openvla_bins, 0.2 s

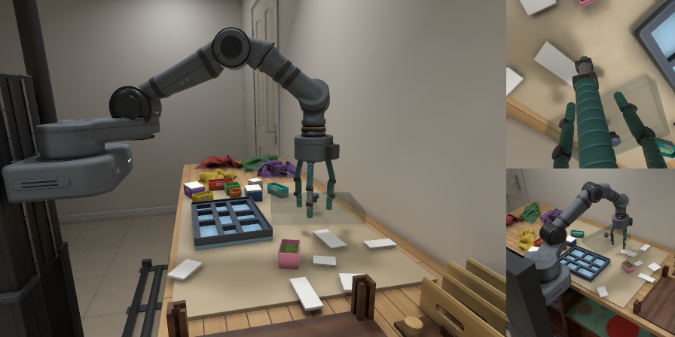R 165 107 849, 3 97 22, -98 7 -17, 81. Base. Camera 396, -3 -97 -23

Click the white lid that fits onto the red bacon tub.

141 149 107 127 115 125 161 128 128 128
